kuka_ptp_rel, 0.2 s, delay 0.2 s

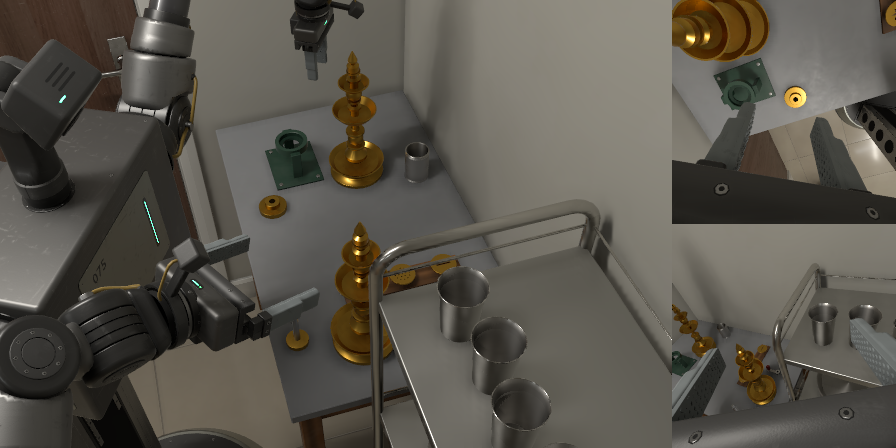R joints 115 47 -50 144 -64 1 -31, 392 -89 1432, 51 79 -35, 85 -53 5, 110. L joints -3 144 -57 115 -19 31 -76, 226 654 1156, 0 0 -100, -6 -100 0, 50. Torso joints 829. Base. Camera 626 -594 2112, -20 64 -74, 97 24 -5

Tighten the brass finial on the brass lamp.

END
